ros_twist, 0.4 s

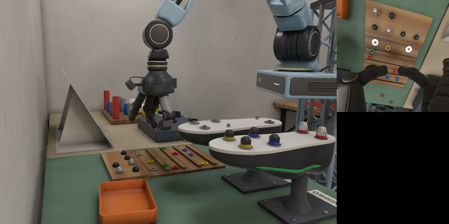R 581 303 108, -1 0 -100, 53 -85 0, 23, tips 0 -25 158, 30 124 157, 0 22 160, -30 122 159. Camera 526 1162 316, 2 -98 -18, -100 -3 1

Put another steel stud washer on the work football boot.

twist: {linear: {x: 0.124, y: -0.069, z: -0.117}, angular: {x: 0.00, y: -0.01, z: -0.14}}
gripper: {position: 0.023}
thumb: {thumb_x: 0.000, thumb_y: 0.000, thumb_z: 0.000}
index: {index_x: 0.000, index_y: 0.000, index_z: 0.000}
middle: {middle_x: 0.000, middle_y: 0.000, middle_z: 0.000}
ring: {ring_x: 0.000, ring_y: 0.000, ring_z: 0.000}
